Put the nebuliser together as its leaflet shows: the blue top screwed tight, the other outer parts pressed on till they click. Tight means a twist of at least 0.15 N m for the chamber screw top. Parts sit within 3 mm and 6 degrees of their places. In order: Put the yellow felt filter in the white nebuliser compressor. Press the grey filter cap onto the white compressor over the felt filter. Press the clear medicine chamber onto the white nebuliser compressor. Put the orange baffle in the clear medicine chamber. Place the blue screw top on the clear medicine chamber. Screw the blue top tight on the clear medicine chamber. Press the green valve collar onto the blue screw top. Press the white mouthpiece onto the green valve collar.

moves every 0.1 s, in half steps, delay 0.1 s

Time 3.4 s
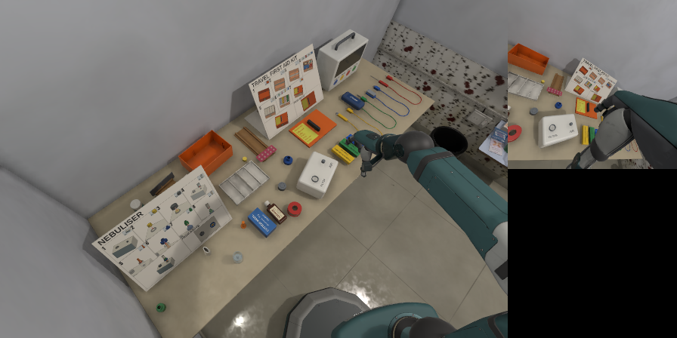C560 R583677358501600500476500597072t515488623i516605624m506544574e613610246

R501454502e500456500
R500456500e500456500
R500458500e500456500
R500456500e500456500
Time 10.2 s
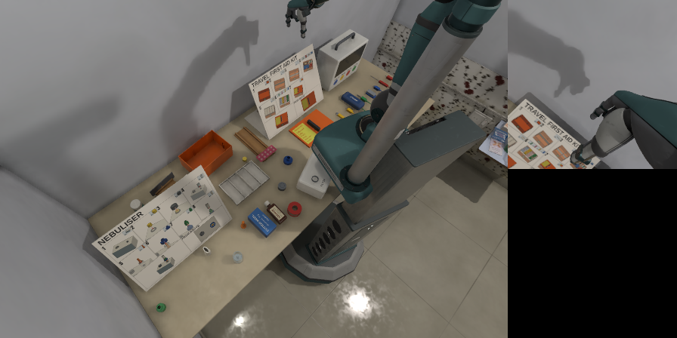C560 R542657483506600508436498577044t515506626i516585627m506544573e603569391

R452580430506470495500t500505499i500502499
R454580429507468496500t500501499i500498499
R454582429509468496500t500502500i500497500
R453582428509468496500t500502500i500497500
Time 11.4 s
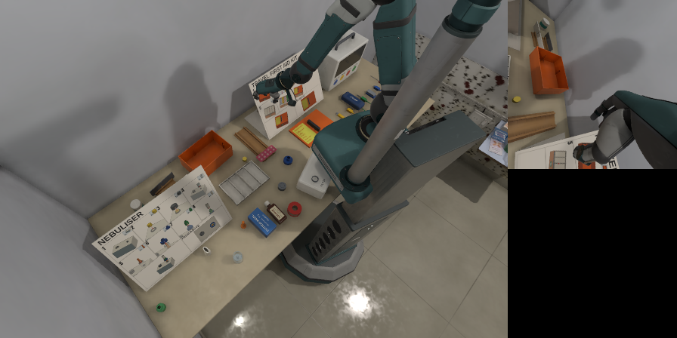C560 R516708443503595531402497518037t515511624i515583625m506544574e577576405

R454582431511468499500
R455582428509468500500
R456582426509468500500
R456582426511466499500
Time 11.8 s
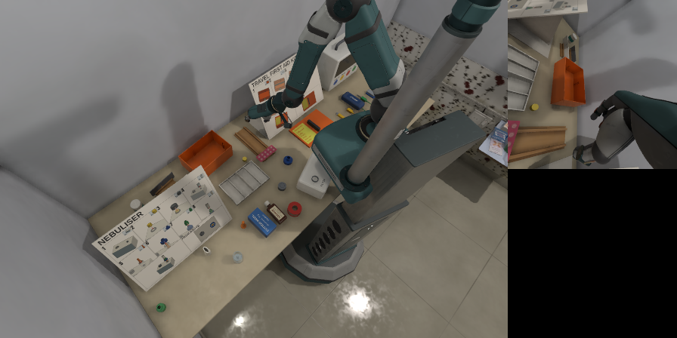C560 R507724430496593537400498495038t515511624i515583625m506544574e558587408

R457584428511468499500
R460586433509470500500
R463588440508474503500
R467586452508480503500
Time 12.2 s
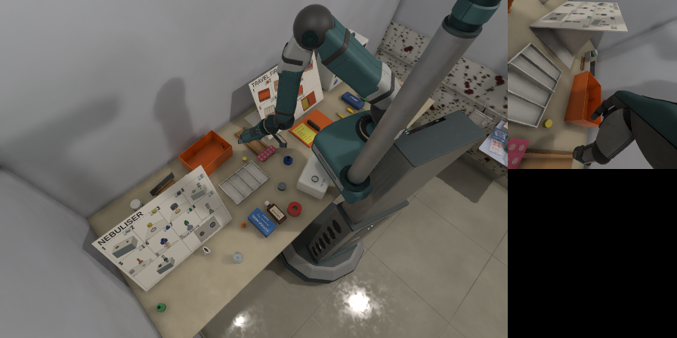C560 R498742417488590543404500473038t515511624i515583625m506544574e540603404

R477572471504488500500
R487552488503494501500
R496528496
hold
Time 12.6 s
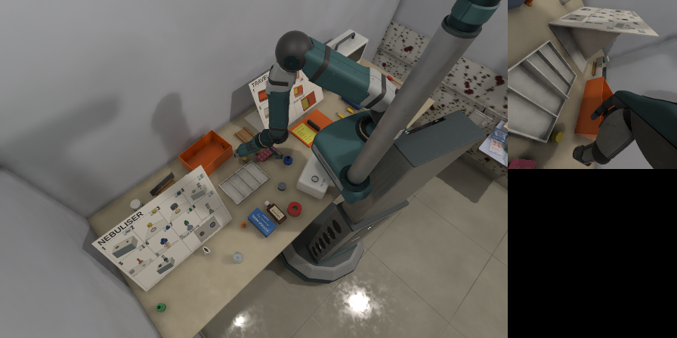C560 R494755412484588544406500465038t515511624i515583625m506544574e531618402

hold
hold
R501518502
R500534504500502500500
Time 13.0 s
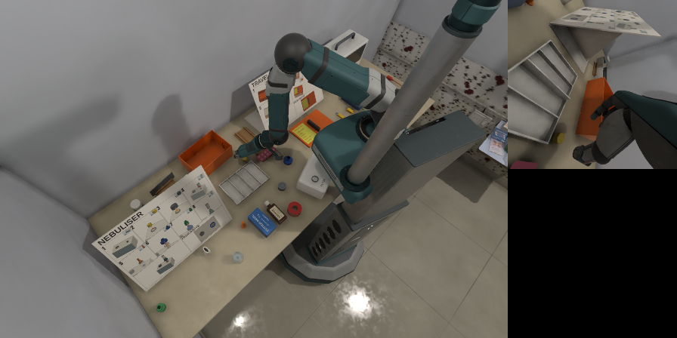C560 R494756412483588544406500465038t515511624i515583625m506544574e530619402

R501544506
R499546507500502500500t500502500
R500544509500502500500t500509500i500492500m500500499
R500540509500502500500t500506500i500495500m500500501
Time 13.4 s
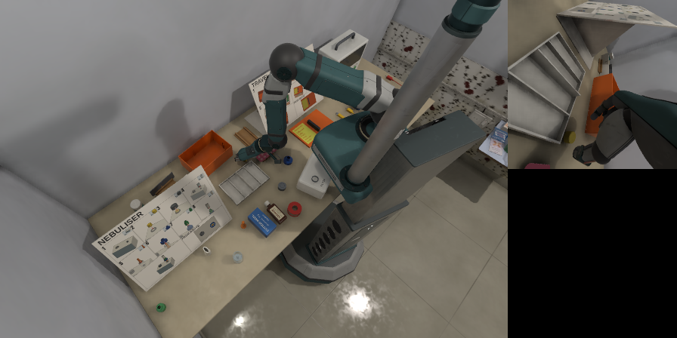C560 R494765413484588544406500466037t515512624i515583625m506544574e527627403

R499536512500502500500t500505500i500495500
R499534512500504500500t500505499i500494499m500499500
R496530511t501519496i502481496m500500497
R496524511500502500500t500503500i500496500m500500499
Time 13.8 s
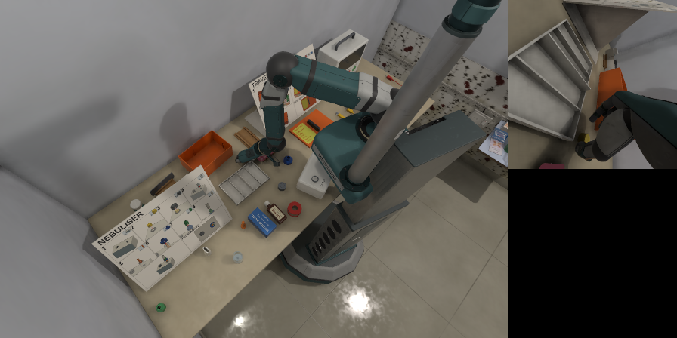C560 R494773415485588544405500468025t515519624i515574625m506543574e525635405

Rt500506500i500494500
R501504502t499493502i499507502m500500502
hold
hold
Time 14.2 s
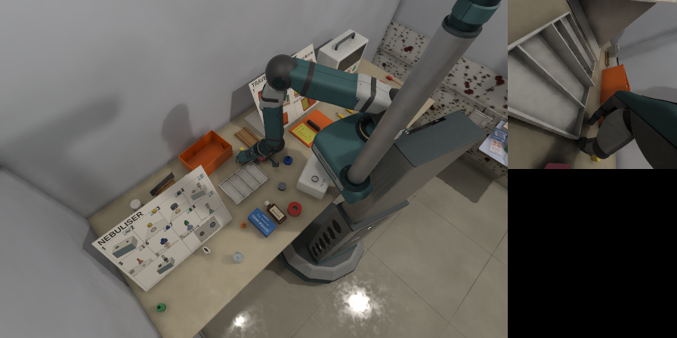C560 R493775416485588545405500469017t515525624i516569625m506543574e525639406

R501484502496506502500t500494500i500505500
R504468503490512503500t500494500i500506500
R509464504485518505500t500493500i499507500
R513472507480524505500
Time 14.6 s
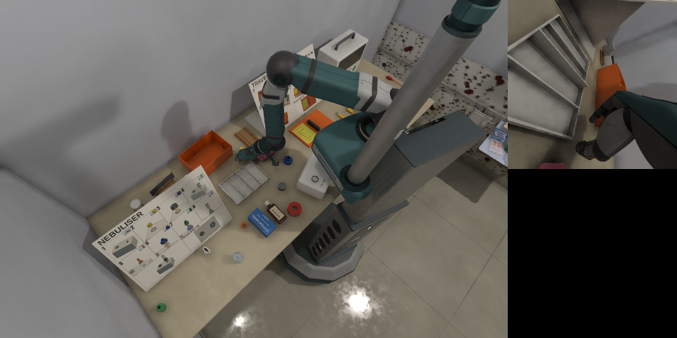C560 R494771417486590541403497474027t515518624i515576625m506543574e526636406

R513480512479528506500t500493500i500506500
R511484513479528506500
R511484513479528506500
R512486514479528506500
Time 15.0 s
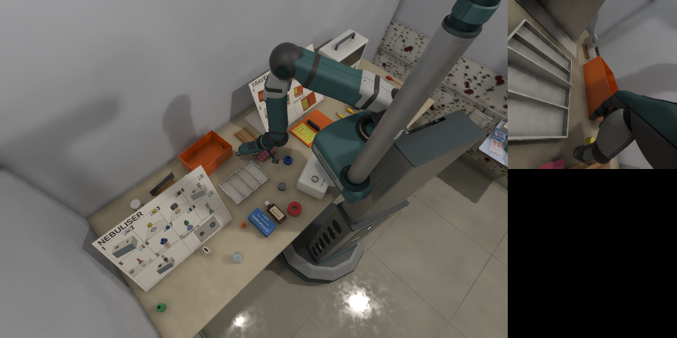C560 R497767418489595529401491494037t515511624i515582625m506543574e527631409

R511488517479530508500
R511488517478530509500
R509488518478530509500
R507488519479528508500
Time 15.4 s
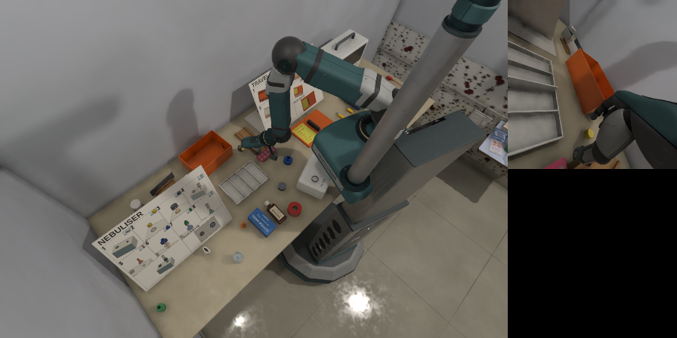C560 R499764421488598516403486517038t515510624i515583625m506543574e529629412

R505490520479528508500
R504492521479528508500
R502494521479528508500
R500492522478528509500
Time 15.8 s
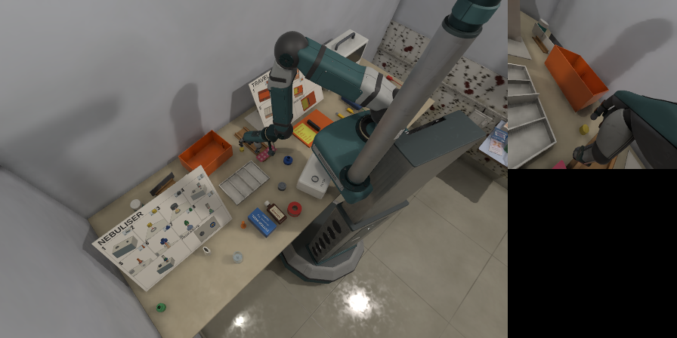C560 R499762424485599504409484539038t515510624i515583625m506543574e531627415

R497492521478530509500
R497492521479528511500
R497492521479528511500
R498492523479528511500
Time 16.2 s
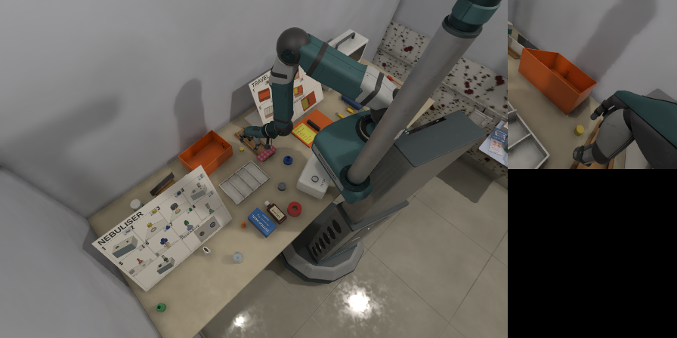C560 R498761428477597492421486559038t515510624i515583625m506543574e532626419

R498490523479528511500
R498488523479528511500
R500488522479528511500
R499492521480528510500
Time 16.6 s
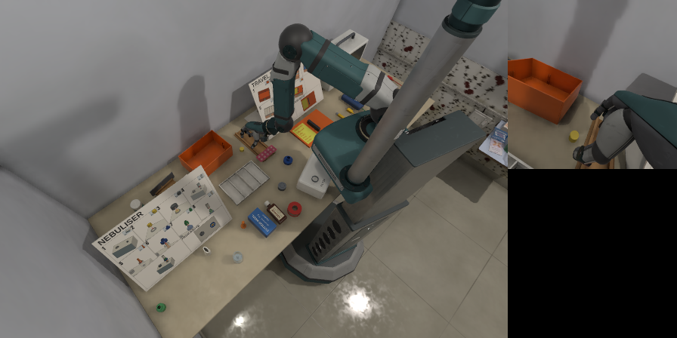C560 R497759432468593483436491576038t515510624i515583625m506543574e534625421

R498502519480526510500
R495514516481524512500
R492528511487516509500
R493534504
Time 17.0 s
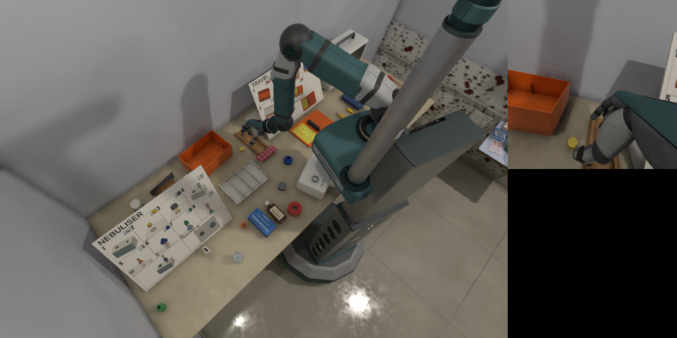C560 R496760435457587477451499587038t515510624i515583625m506543574e535627424

R496524500498502501500
hold
hold
hold
R494518496500498500500t501505500i500496500
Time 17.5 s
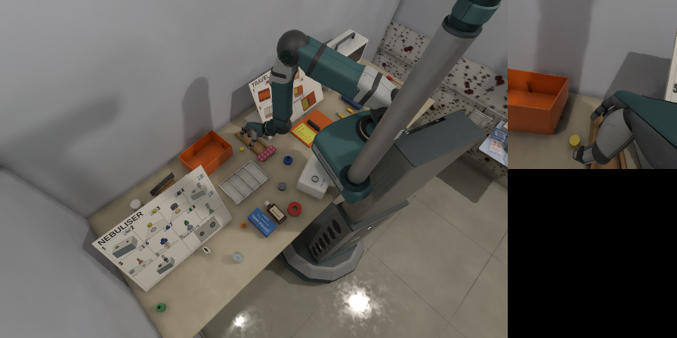C560 R495764435456586476452500588038t515510624i515583625m506543574e533632425

R487534493500496500500t501514499i501488499m500500498
R484542490t500506500i500495500m500501500
R484538490500496500500t500504500i500495500m500500501
R487534491500496500500t499502500i499498500m500500501
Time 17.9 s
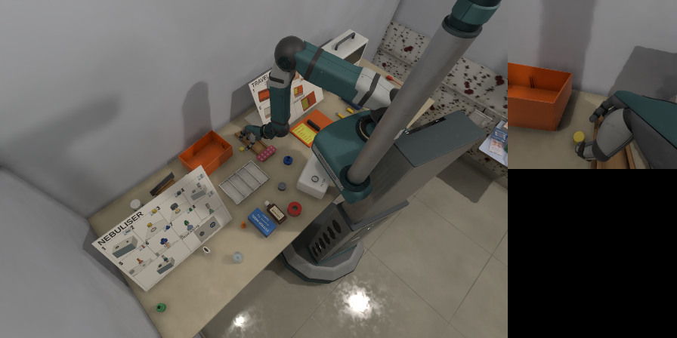C560 R493769434456587475451500587025t515519624i516574625m506544573e532637424

R487526493t500502500
R494516496500498500500t500503500i500496500
Rt501515497i502485497m500500497
R500500500t500504500i500496500m500500499
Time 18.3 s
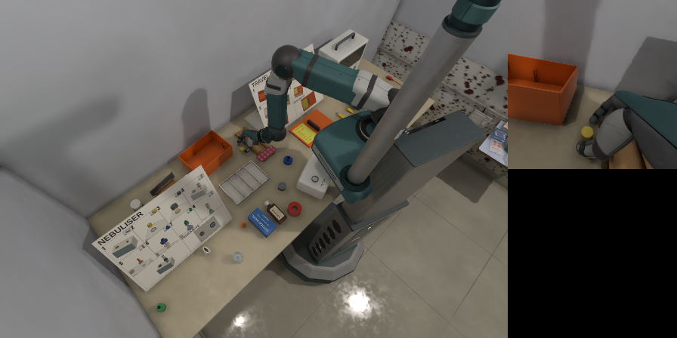C560 R490775432457587475449500586023t515521624i515573625m506543574e530643423

Rt501514497i501487497m500500498
Rt500493502i499508502m500500502
hold
R499500503t499490502i499510502
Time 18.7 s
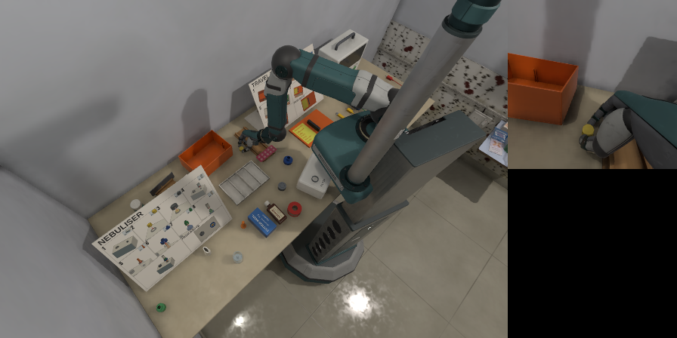C560 R490775432457587475449500586009t516530623i516564624m506543572e530643423

R497500504t500504500i500497500
R497500504
Rt500508500
Rt500506500i500495500
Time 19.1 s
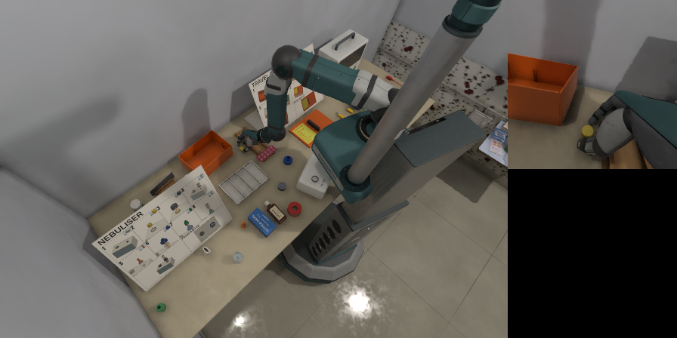C560 R490775433457587475449500586015t515526625i515568626m506543574e530643423

Ri500496500
Rt500504500i500496500
R500496500t500502499i500498499
R500482500t500506498i501494498m500500498
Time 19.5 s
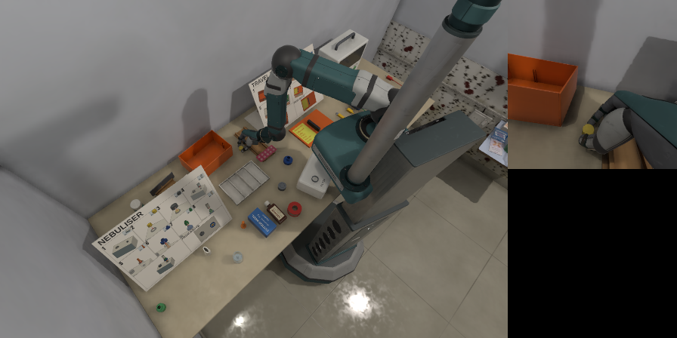C560 R490775433457587475449500586009t516531625i516565626m506543574e530643423

R500462500t500511497i501490497m500500497
R500438500t500512497i501489497
R502422499t501511497m500500497
R502412499t501511497i502489497m500500497
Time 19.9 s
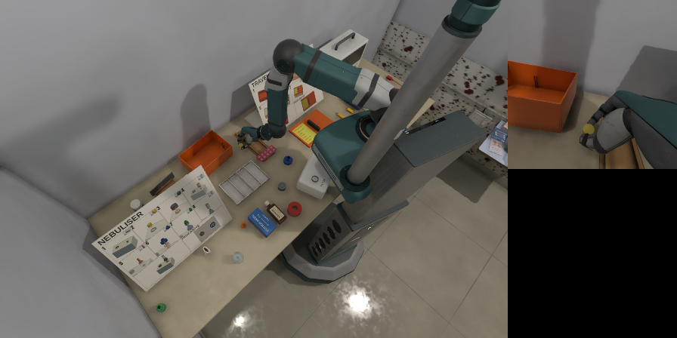C560 R490768433457587475449500586007t515532624i515564625m506544572e531636422

R501410497m500500497
R501414497m500500497
R501422497
R501440497i501489497m500500497
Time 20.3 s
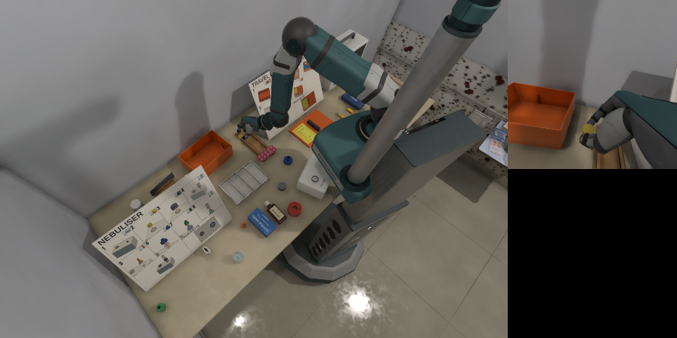C560 R490749433457587475449500586007t515532624i516563625m506544569e537618420

R501460497
R499480498m500500497
hold
hold
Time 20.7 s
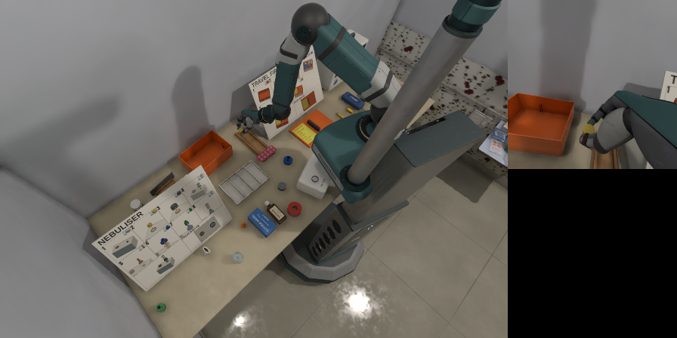C560 R491740432457587475449500586007t515532624i515563625m507544565e541609418

Rm500501498
B499500499
B495500494
B488500483
B478501469
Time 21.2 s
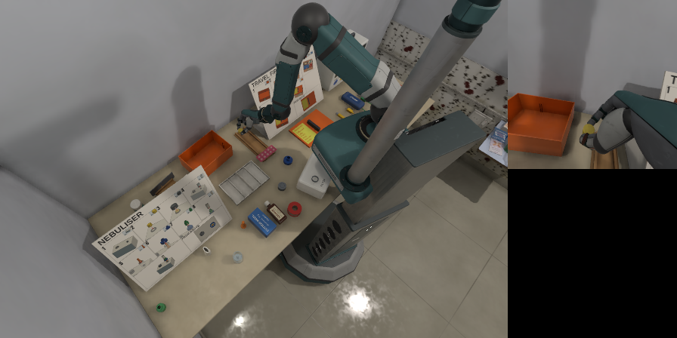C560 R491740433457587475449500586007t515532624i515563625m507545563e541609417

R504498498 B468501456
R504498500 B460502447
B454503438
B449503429
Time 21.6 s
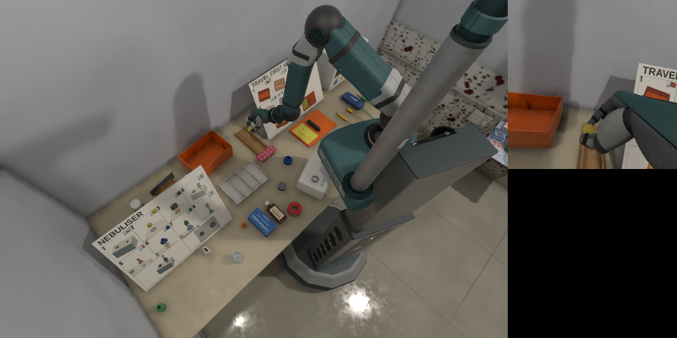C560 R503740435454587480460500591007t515532624i515563625m507545563e552609414

B444504425
R500498500 B442504421
B441504420
R501500502 B442504422
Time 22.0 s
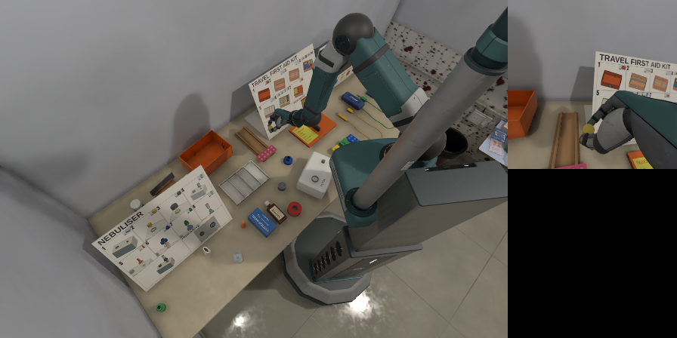C560 R527740436451587490480500598007t515532624i515563625m507545563e569609405

B444504424
R500500500500500500500 B449504430
B455503438
B461502449
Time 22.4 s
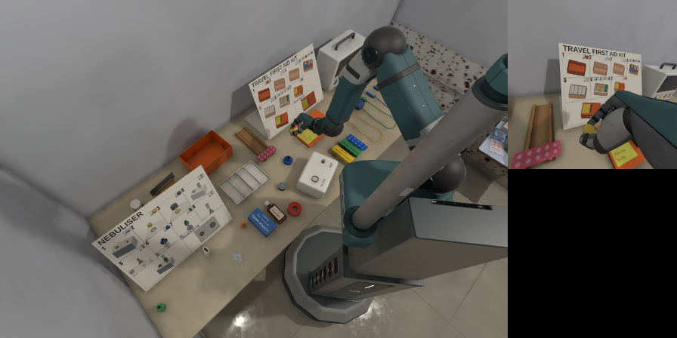C560 R550740431450587502503500600007t515532624i515563625m507545563e585609392

B469502459
B478501470
R500500500 B488501484
R498502501 B493501498
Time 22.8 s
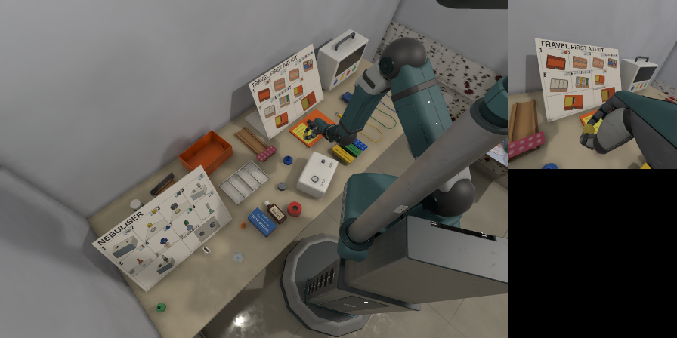C560 R563740426451587508515500599007t515532624i515563625m507545563e592609382

B489501514
B477500532
R497498495 B464499550
R496496493 B454498564
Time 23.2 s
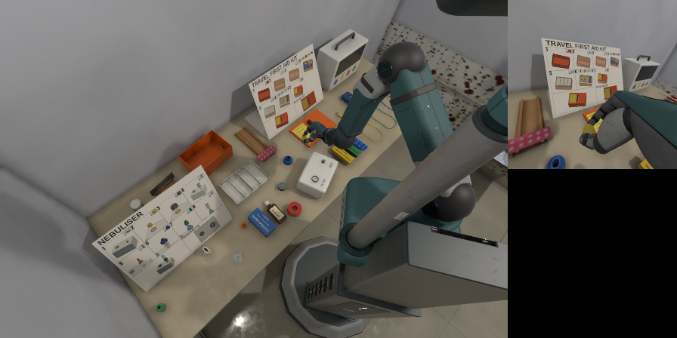C560 R558740419450587506512500599007t515532624i515563625m507545563e588609376

R498498496 B449497571
R500498500500500500500 B449497573
B453497567
B460498557
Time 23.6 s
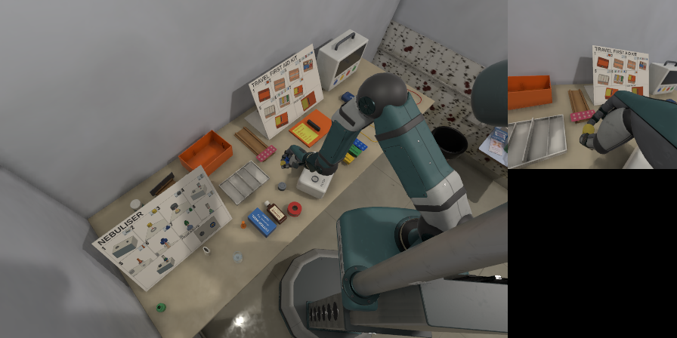C560 R533740385450587497494500600007t515532624i515563625m507545563e571609349

B470499542
R502502504t502511497 B483499524
R503502505
R503502505
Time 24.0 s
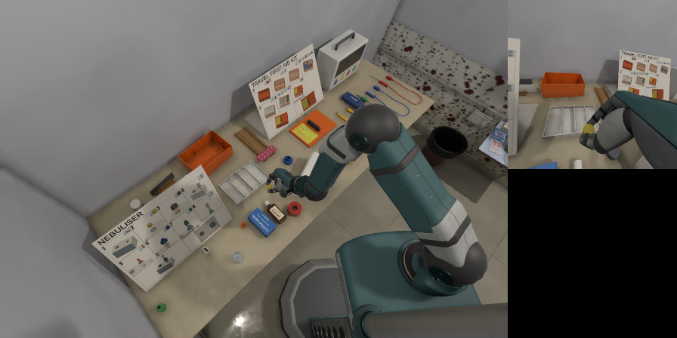C560 R520740361451587491481500598007t515532624i515563625m507545563e563609330

hold
hold
hold
hold
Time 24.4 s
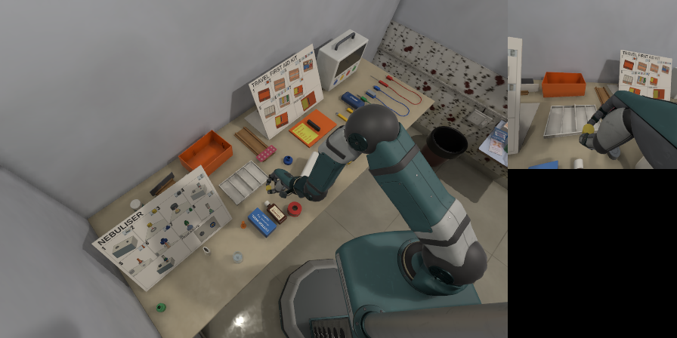C560 R520740362451587491481500598007t516532624i515563625m507545563e563609330

R501496502 B500500500
R503476501
R511458504500502500500
R540462513500510500500
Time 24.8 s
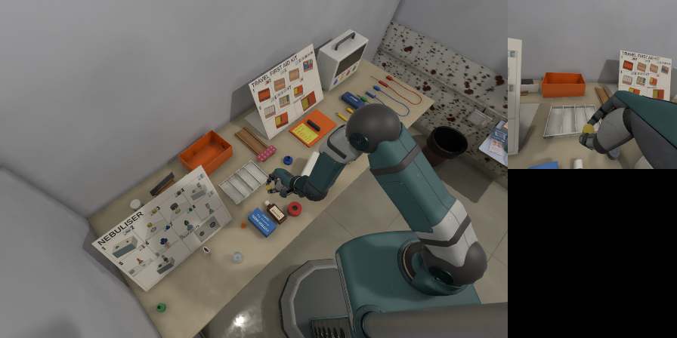C560 R520738362451587491481500598007t516532624i515563625m507545563e564607330

R570480528500516500500
R589502536500522500500
R597516539500524500500
R601522537500526500500
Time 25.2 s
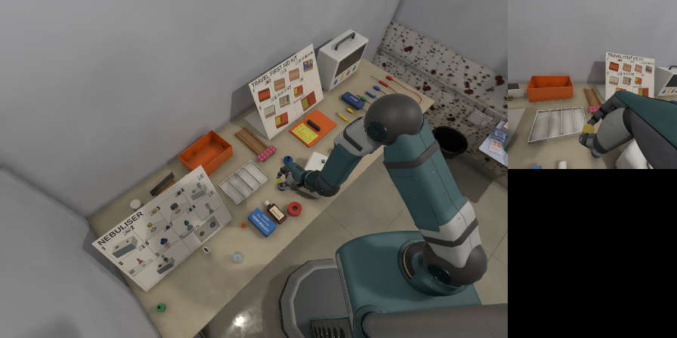C560 R533733367450587496491500600007t516532624i515563625m507545563e571602332

R602522539500526500500
R603524540500528500500
R603528540500528500500
R601528537499526498500
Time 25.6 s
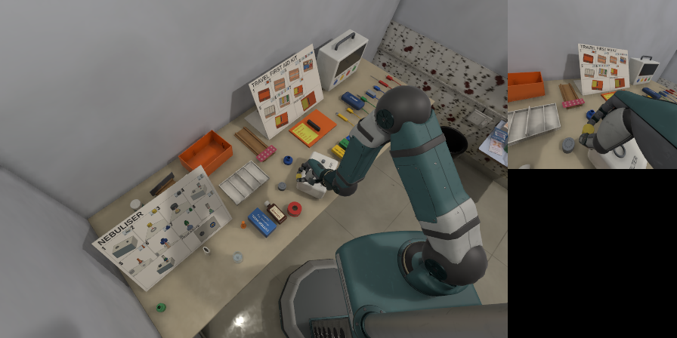C560 R553738375450586505510500599007t516532624i515563625m507545563e580606341

R593526534499524498500
R571532525500518500500
R544538516502512499500
R522536509
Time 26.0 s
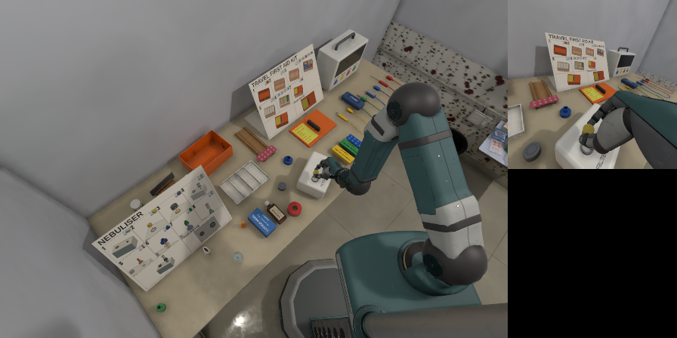C560 R570744381451586513527501596007t516532624i515563625m507545563e590612349

R511526504
R504514500500502500500
hold
hold
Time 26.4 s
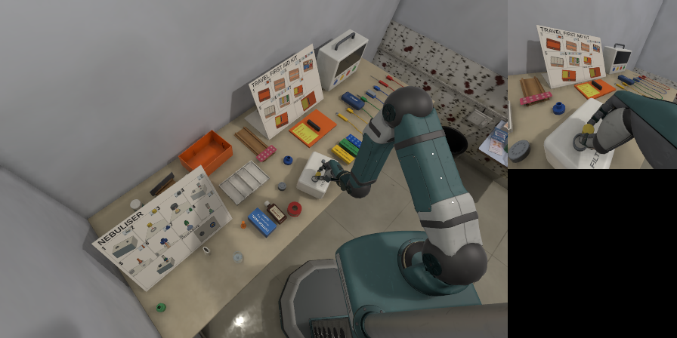C560 R573750382452587514529500596007t516532624i515563625m507545563e591618353

hold
R499500498
R496502496500498500500
R492502493
R490502494500496500500
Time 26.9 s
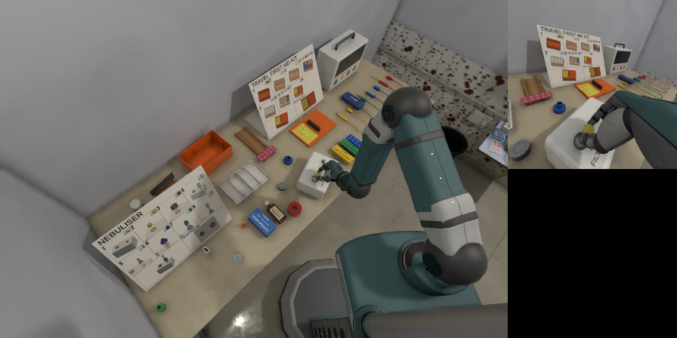C560 R573750382452586514529500596007t516532624i515563625m507545563e591618353

R490502494
R493504495500498500500
R496506496
R499508498
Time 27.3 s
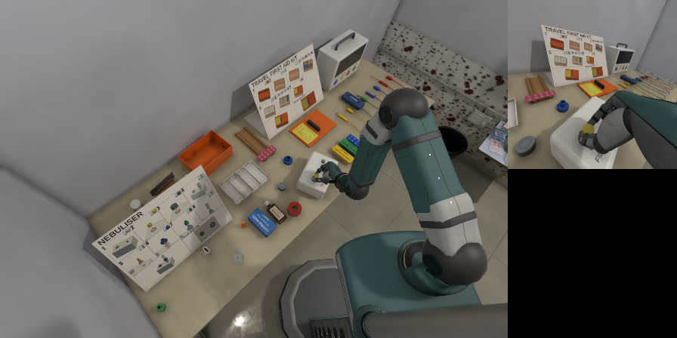C560 R571751380452587513527500596007t516532624i515563625m507545563e589619353

R500510500
R500512500
R500512500
R500510500
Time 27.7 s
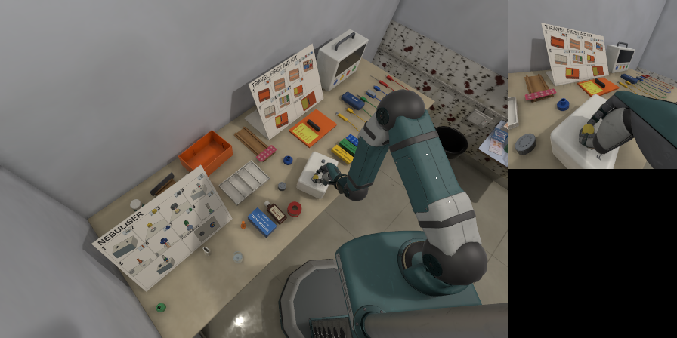C560 R571753380452586513527500596007t516532624i515563625m507545563e589621353

R500500500
Rt499511497
hold
hold
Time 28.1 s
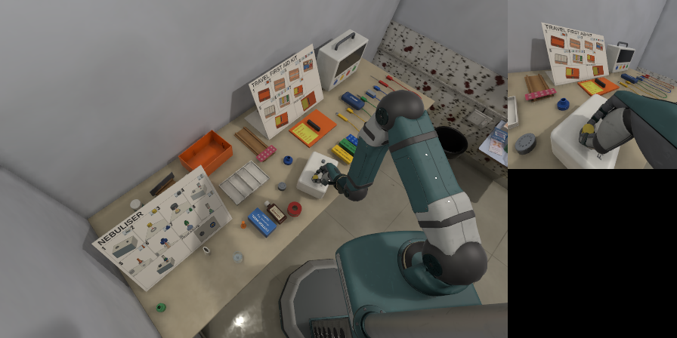C560 R571753380451586513527500596007t516532624i515563625m507545563e589622354

hold
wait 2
R502498499
R500496500
R500496500504498498500
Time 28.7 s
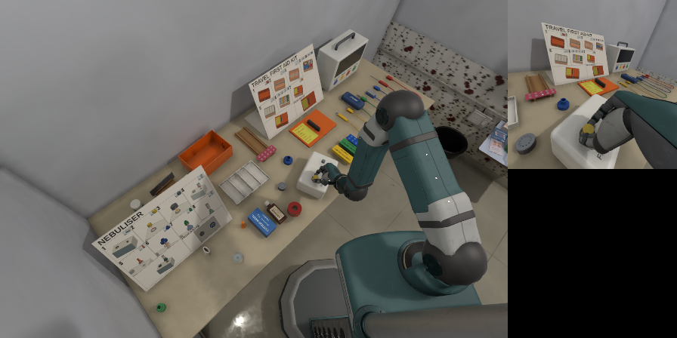C560 R571753380452586513527500596007t516532624i515563625m507545563e589621354

R500496500508494498500
R500498500508494498500
R500500500
R500504500
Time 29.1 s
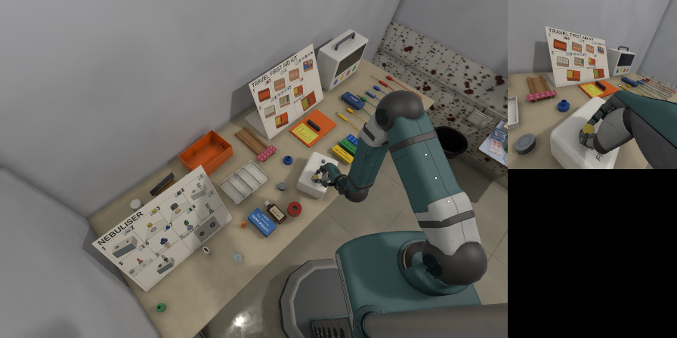C560 R571752380452587515524496597007t515532624i515563625m507545563e589622354

R500508500500500500500
R500512500
R500500500
hold
